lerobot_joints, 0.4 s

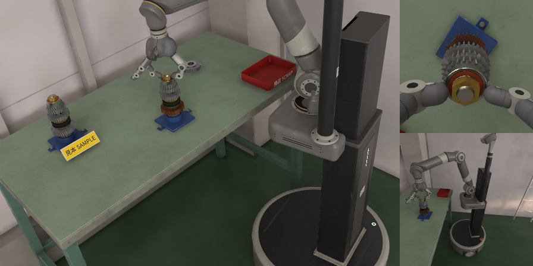R joints -18 17 9 91 -28 86 -18, 549 223 203, 0 -1 -100, 94 34 0, 39, tips 0 -32 158, 30 122 159, 0 30 160, -30 122 159. Torso joints 671. Base. Camera -527 1307 1094, 52 -59 -61, -80 -59 -11
{"j1.pos": -17.8, "j2.pos": 17.4, "j3.pos": 8.6, "j4.pos": 90.9, "j5.pos": -28.0, "j6.pos": 85.6, "j7.pos": -17.8, "grip.pos": 26, "thumb_x.pos": 0.0, "thumb_y.pos": -32.2, "thumb_z.pos": 158.2, "index_x.pos": 30.3, "index_y.pos": 122.5, "index_z.pos": 159.0, "middle_x.pos": 0.0, "middle_y.pos": 30.0, "middle_z.pos": 160.4, "ring_x.pos": -30.3, "ring_y.pos": 122.3, "ring_z.pos": 159.1, "t1.pos": 671.1, "forward.pos": 0.0, "left.pos": 0.0, "turn_left.pos": 0.0}

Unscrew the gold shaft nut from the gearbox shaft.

{"j1.pos": -17.8, "j2.pos": 17.3, "j3.pos": 8.6, "j4.pos": 90.9, "j5.pos": -28.0, "j6.pos": 85.6, "j7.pos": -17.8, "grip.pos": 7, "thumb_x.pos": 0.0, "thumb_y.pos": -16.9, "thumb_z.pos": 152.7, "index_x.pos": 30.3, "index_y.pos": 120.2, "index_z.pos": 160.2, "middle_x.pos": 0.0, "middle_y.pos": 7.8, "middle_z.pos": 150.8, "ring_x.pos": -30.3, "ring_y.pos": 120.0, "ring_z.pos": 160.4, "t1.pos": 671.1, "forward.pos": 0.2, "left.pos": 0.0, "turn_left.pos": 0.0}
